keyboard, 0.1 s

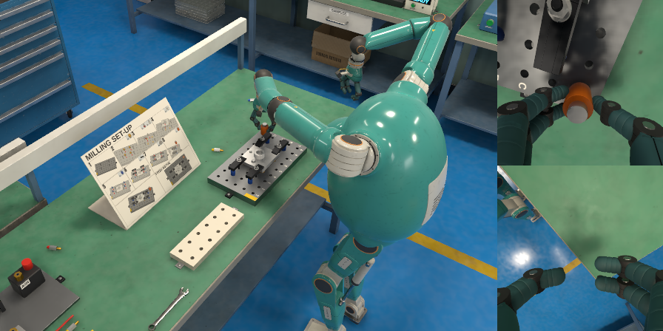R 439 1159 1767, -1 100 0, -35 -1 94, 30, tips 0 -24 130, 12 23 131, -12 23 130. L 79 1248 1659, 5 100 -1, -94 5 33, 24, tips 0 21 145, 12 -21 147, -12 -20 147. Base. Camera 1311, 1 66 75, 100 -1 0

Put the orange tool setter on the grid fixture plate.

R> x1 L> z4 thumb 0 2 0 index 0 -1 0 middle 0 -1 0
